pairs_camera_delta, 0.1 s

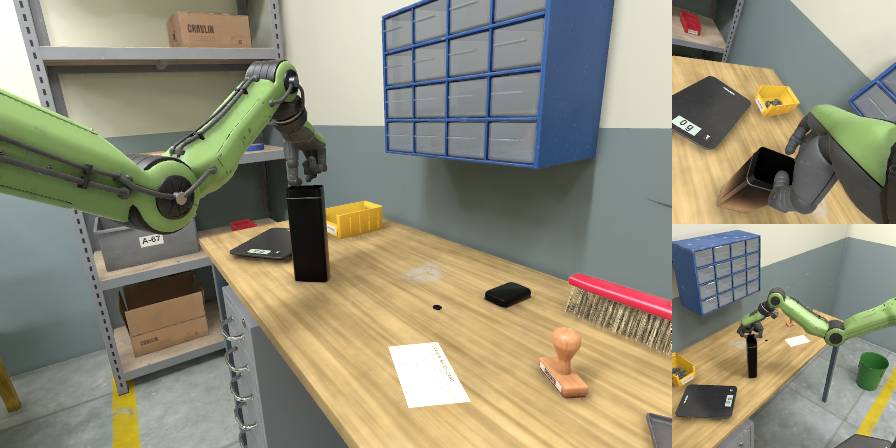R -63 -78 798, 6 96 28, 41 -28 87, 14, tips 17 26 107, 17 67 108, 7 43 74, -10 40 65. Camera 352, -7 -96 -28

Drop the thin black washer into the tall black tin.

position x=+0 y=+0 z=+0 rotation rx=-0.1 ry=+0.1 rz=-0.1 grip=+1 thumb thumb_x=+0 thumb_y=+0 thumb_z=+0 index index_x=+0 index_y=+0 index_z=+0 middle middle_x=+0 middle_y=+0 middle_z=+0 ring ring_x=+0 ring_y=+0 ring_z=+1
